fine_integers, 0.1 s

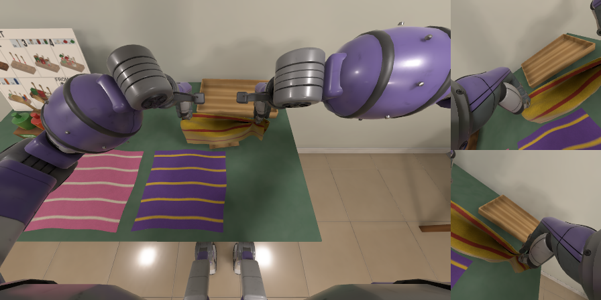R 449 -98 182, 2 0 -100, 100 -2 2, 0, tips 15 30 124, 20 45 124, 3 43 123, -13 47 122. L 448 109 184, 2 0 -100, -100 2 -2, 0, tips 13 -44 122, 17 -51 125, 3 -44 123, -12 -47 121. Base. Head 0 60. Camera 134 0 521, 50 0 -87, 0 -100 0
44872,-9755,18209,22364,21867,253,0,1493,3031,12402,2047,4462,12363,335,4330,12344,-1266,4681,12152,44816,10889,18356,-21868,22322,-206,0,1340,-4363,12170,1733,-5107,12466,323,-4376,12341,-1249,-4721,12121,0,0,0,-4,10479

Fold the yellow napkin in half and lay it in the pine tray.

45761,-9958,18309,22298,21801,398,0,1772,5876,11289,1939,3140,11709,448,3804,12045,-1265,4660,12149,45752,10690,18455,-21803,22254,-348,0,1787,-6288,11225,1939,-3714,11848,517,-3882,12090,-1244,-4763,12116,6,3,0,0,10477
